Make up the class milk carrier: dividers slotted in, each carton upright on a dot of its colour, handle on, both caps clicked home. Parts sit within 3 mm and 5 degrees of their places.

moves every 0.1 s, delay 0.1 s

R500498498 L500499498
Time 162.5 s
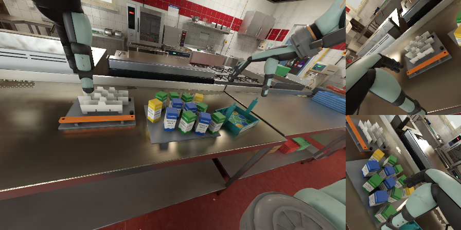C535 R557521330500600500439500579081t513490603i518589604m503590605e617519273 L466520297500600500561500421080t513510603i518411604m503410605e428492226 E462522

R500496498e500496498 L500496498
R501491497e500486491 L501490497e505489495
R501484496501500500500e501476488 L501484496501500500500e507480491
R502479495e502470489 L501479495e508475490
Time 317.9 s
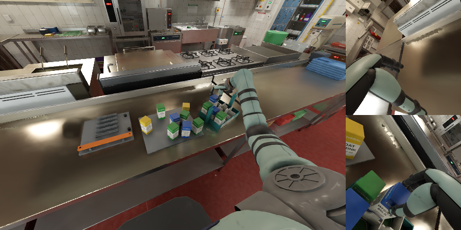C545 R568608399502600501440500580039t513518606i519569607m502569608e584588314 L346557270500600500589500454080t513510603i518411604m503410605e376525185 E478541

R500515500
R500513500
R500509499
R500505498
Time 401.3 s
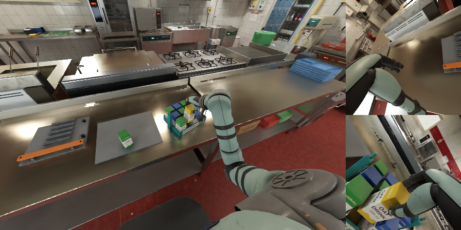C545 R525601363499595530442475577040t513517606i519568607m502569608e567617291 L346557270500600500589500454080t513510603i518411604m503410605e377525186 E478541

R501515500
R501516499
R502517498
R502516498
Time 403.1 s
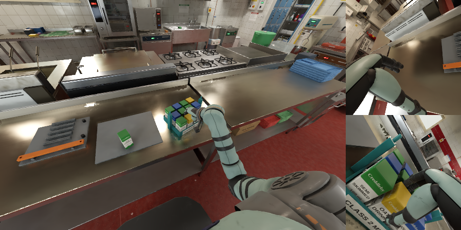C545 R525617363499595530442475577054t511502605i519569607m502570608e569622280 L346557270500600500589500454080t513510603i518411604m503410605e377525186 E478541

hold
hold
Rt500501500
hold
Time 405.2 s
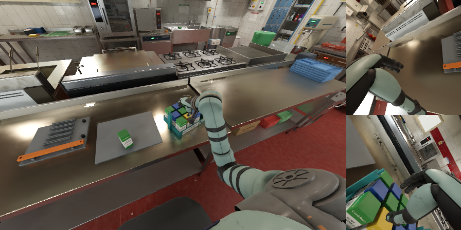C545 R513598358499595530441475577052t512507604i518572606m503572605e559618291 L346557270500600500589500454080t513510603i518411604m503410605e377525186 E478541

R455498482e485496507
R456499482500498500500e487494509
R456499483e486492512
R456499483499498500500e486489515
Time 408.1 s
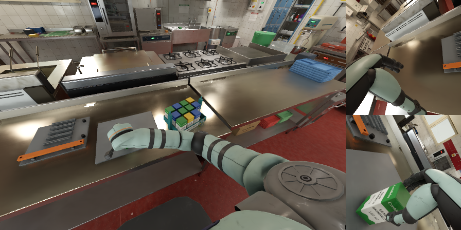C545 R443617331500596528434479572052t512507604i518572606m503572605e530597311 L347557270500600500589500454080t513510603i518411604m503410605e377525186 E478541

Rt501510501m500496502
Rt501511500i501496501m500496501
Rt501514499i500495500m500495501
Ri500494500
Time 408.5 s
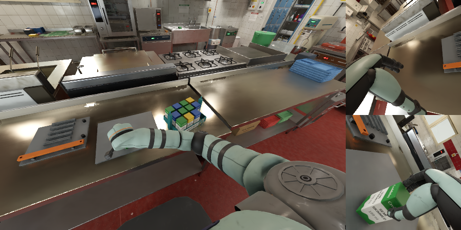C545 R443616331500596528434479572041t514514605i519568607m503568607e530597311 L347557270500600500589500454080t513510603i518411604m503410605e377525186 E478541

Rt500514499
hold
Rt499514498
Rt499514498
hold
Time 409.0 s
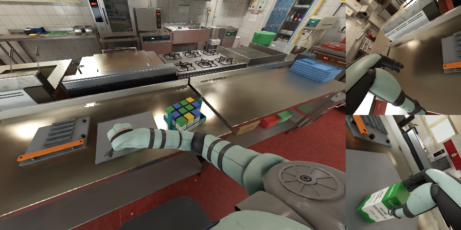C545 R443616331500596528434480572040t513517606i519569607m503569609e530597311 L347557270500600500589500454080t513510603i518411604m503410605e377525186 E478541

hold
R502490500
R502478500
R501464499e492483510
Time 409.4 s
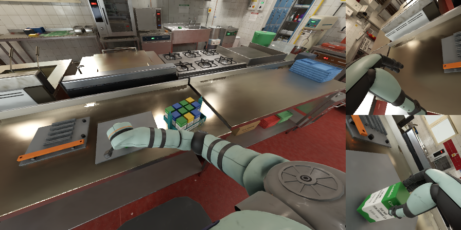C545 R443614331501596528434480572040t512517606i519569607m503569609e530597311 L347557270500600500589500454080t513510603i518411604m503410605e377525186 E478541

R501452498e490474515
R501447499e488469516
R502446500e489468515
R508447502e492473512
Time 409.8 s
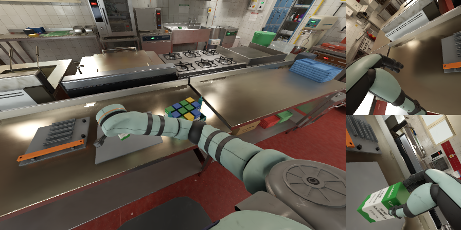C545 R443594331500596528434479572040t512517606i519569607m503569609e526587316 L347557270500600500589500454080t513510603i518411604m503410605e377525186 E478541

R517452506e499481509
R530466512500501501500e514492509
R542479517501502501500e528500510
R548490520e537505510
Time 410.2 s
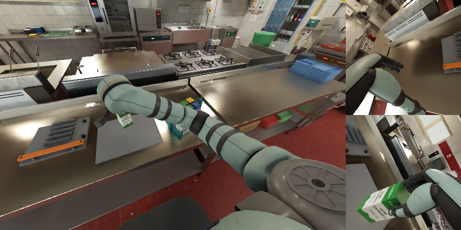C545 R452577335499596528434479572040t512517606i519569607m503569609e527579321 L347558270500600500589500454080t513510603i518411604m503410605e377525186 E478541

R549497521501501500500
R549500521501502500500
R549500521501502500500
R549499521
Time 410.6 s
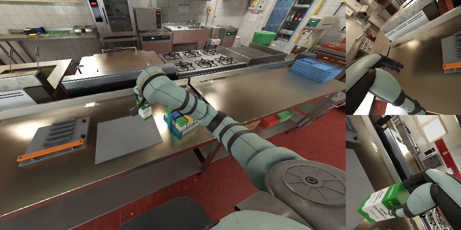C545 R473575344499596529436477573040t512517606i519569607m503569609e545582324 L347557270500600500589500454080t513510603i518411604m503410605e377525185 E478541

R549499521501502500500
R549499521
R549499521500502501500e540507489
R549499520e537508486
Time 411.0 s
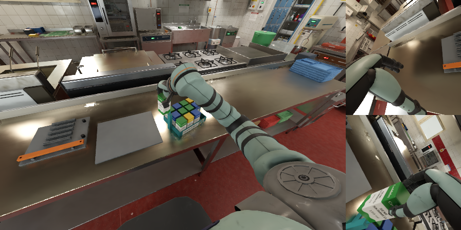C545 R494575355499595530437476574040t512517606i519569607m503569609e565584323 L347557270500600500589500454080t513510603i518411604m503410605e377525185 E478541

R548498520501501500500
R548498520502502500500
R548499520
R548499520501502500500e525505483
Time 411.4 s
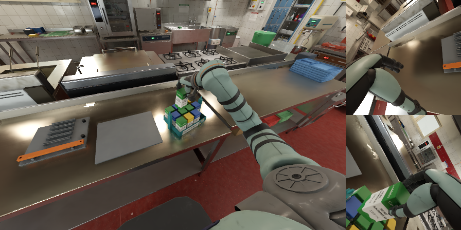C545 R515575364498595531439474575040t512517606i519569607m503569609e582587316 L346557270500600500589500454080t513510603i518411604m503410605e377525185 E478541

R548499521e520506484
R547500521501501500500e518505484
R546503519501502500500e515506485
R539515515501502500500
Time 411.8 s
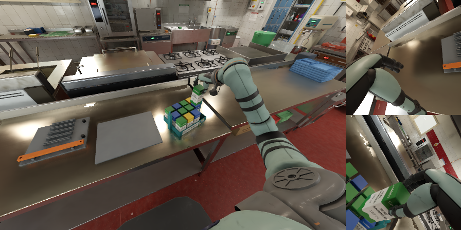C545 R536576374498595532440473576040t512517606i519569607m503569609e592589309 L346557270500600500589500454080t513510603i518411604m503410605e377525186 E478541

R529526511
R516525506
R505520501
R501510499
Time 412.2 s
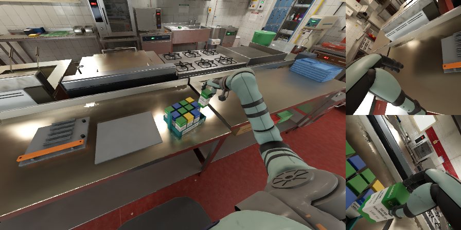C545 R547586379498594533441472576040t512517606i519569607m503569609e595595301 L346557270500600500589500454080t513510603i518411604m503410605e376525186 E478541

hold
R499498499
R500498499
R500500499
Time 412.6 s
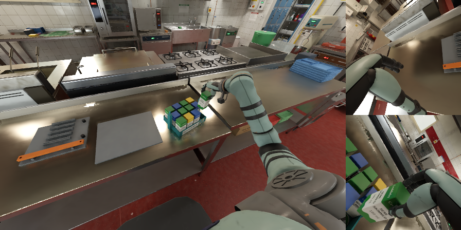C545 R547588379499594533441473576040t512517606i519569607m503569609e595597300 L346557270500600500589500454080t513510603i518411604m503410605e377525186 E478541

R500507498500502500500
R499516498499503500500
R499525498e493515490
R500530498e492518486
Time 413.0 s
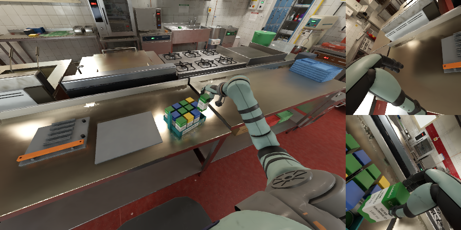C545 R546594379500595532444473578040t512517606i519569607m503569609e594599298 L346557270500600500589500454080t513510603i518411604m503410605e376525186 E478541

R500527499e493515487
R500522499e495511490
R501520499e496509491
R501519499e496509492
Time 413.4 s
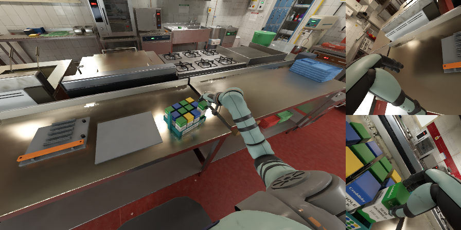C545 R546607379500595532444473578040t512517606i519569607m503569609e592606292 L346557270500600500589500454080t513510603i518411604m503410605e376525186 E478541

R501517498
R502516498
R501512499
R501508499
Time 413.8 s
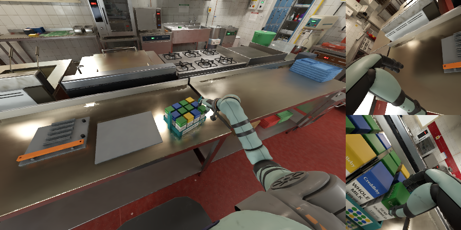C545 R547615379500595532444473578040t512517606i519569607m503569609e591609288 L346557270500600500589500454080t513510603i518411604m503410605e377525186 E478541

R501503499
hold
hold
hold
Rt499492499i500499500m500499500
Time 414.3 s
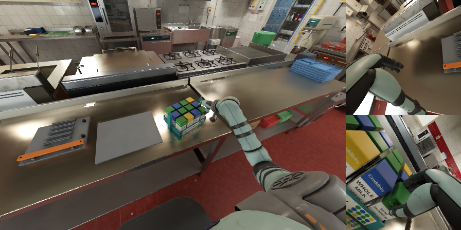C545 R547616379500595532444473578039t512517606i519569607m503570609e591610288 L346557270500600500589500454080t513510603i518411604m503410605e377525186 E478541

Rt499489499i500499500m500499500
Rt499487499i500499500m500499500
Rt499488498i500501500m500501500
Rt499496499m500501500
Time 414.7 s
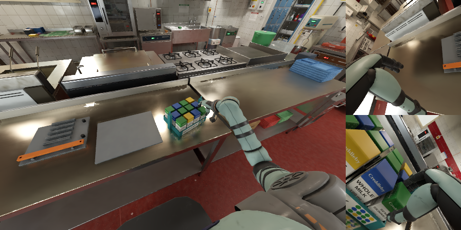C545 R547617379500595532444473578050t511506605i519569607m503569609e590610287 L346557270500600500589500454080t513510603i518411604m503410605e377525186 E478541

Rt500501500
hold
Rt500503501i500499500m500499500
hold
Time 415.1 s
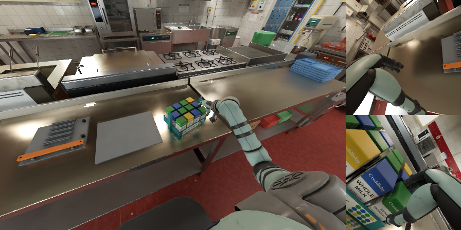C545 R547617379500595532444473578052t510505605i519570607m503570609e590610287 L346557270500600500589500454080t513510603i518411604m503410605e377525186 E478541

Rt500501500
hold
hold
R500493499
R500487499
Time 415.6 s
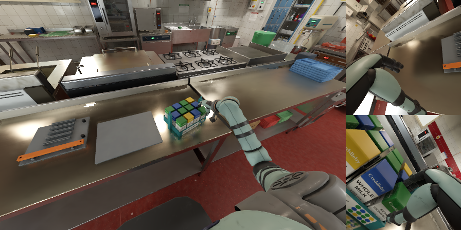C545 R547616379500595532444473578050t510506605i519569607m503570609e590610287 L346557270500600500589500454080t513510603i518411604m503410605e377525186 E478541

R501485499
R501486499
R501491499
Rt500503500
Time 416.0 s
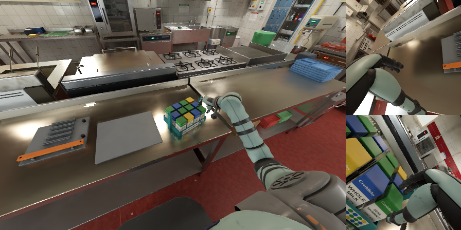C545 R547611379500595532444473578050t510506605i519569607m503570609e592608290 L346557270500600500589500454080t513510603i518411604m503410605e377525186 E478541

Rt501505500
Rt501506500
R500497499t502498499i498507498m501494496
R500489499t502502499i498501498
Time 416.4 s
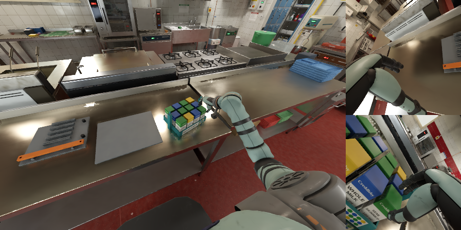C545 R547611379500595532444473578045t511511605i519569607m503569609e592608290 L346557270500600500589500454080t513510603i518411604m503410605e377525186 E478541

R497480498t501504500i499494499
R487473494499501500500i500496500e495492515
R475470489497501500500i500495500e490492520
R464478484496502500500t500502500i500499500m500499501e484495520
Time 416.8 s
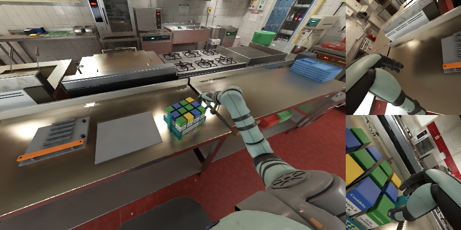C545 R542602377500595531444474579039t513514605i518567605m504563605e591605294 L346557270500600500589500454080t513510603i518411604m503410605e376525186 E478541

R456490481496502500500t501507499i500495500m500498500
R453496480496502501500t500502499i500499500m499500500
R453497480496503501500t500499500i500499500m500501500
R453498480496503501500
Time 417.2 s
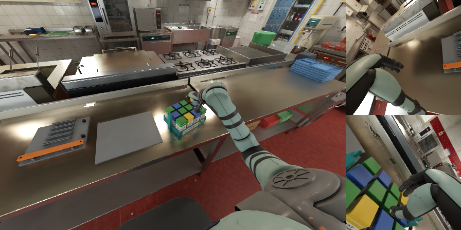C545 R523598368501597525447479582033t513518604i518564605m503563605e583604301 L346557270500600500589500454080t513510603i518411604m503410605e377525186 E478541

R453499480496502501500m500501500e461505511
R453498479496502501500
R453498479495502501500
R453499480495502501500
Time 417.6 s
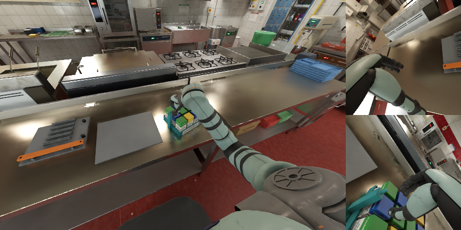C545 R501598359501598519451484586036t513515605i518564605m503564605e566606306 L346557270500600500589500454080t513510603i518411604m503410605e377525186 E478541

R454498480496502501500
R454498480496502501500
R454498480496503501500
R454498479496503501500e465488505
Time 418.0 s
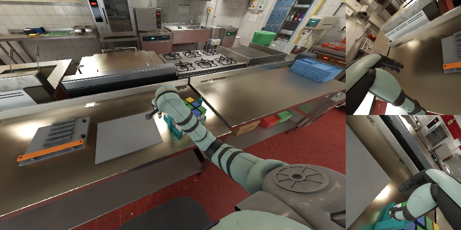C545 R480598350501599512454490588036t513515605i518564605m503564605e546606307 L347557270500600500589500454080t513510603i518411604m503410605e377525186 E478541

R454498479496502501500e476478514
R455499480496502501500e477473516
R455499481495502501500e476469516
R456499481495502501500e475467515
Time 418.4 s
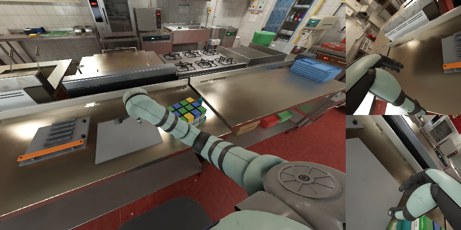C545 R459598341501600506458495591036t513515605i518564605m503564605e532598311 L347557270500600500589500454080t513510603i518411604m503410605e377525186 E478541

R459498482496502501500e476465513
R468498486497502502500e481470509
R480498490498501502500e487479506
R492498495498500501500e494489503
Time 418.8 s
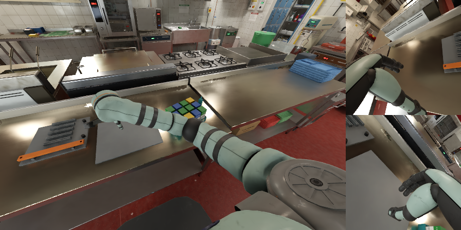C545 R442598333501600501461499592036t513515605i518564605m503564605e521584316 L347558270500600500589500454080t513510603i518411604m503410605e377525186 E478541

R499498499e498496501
hold
hold
hold
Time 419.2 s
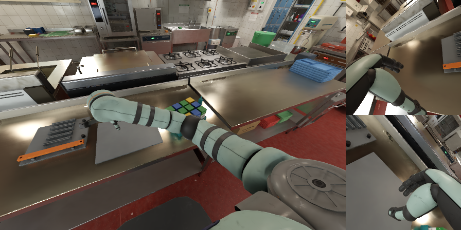C545 R441598333501600500461501592036t513515605i518564605m503564605e519581317 L347557270500600500589500454080t513510603i518411604m503410605e377525186 E478541

hold
B501502500
B502509500
B505520500
